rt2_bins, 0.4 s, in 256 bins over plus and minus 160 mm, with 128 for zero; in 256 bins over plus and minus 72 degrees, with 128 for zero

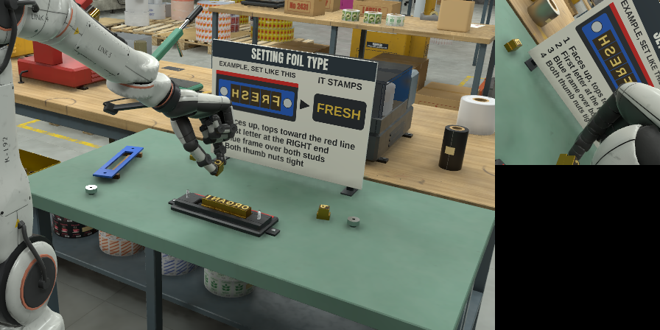R 616 -78 98, 14 -40 -91, 97 -12 20, 6, tips 22 46 176, 23 84 178, 9 64 89, -15 60 80, -32 59 72. Base. Camera -450 -521 553, 88 31 -37, 35 -94 4

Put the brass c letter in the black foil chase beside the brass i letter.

0 92 141 115 115 145 123 255 128 130 127 128 126 128 128 128 128 128 128 128 128 128 128 128 128 128
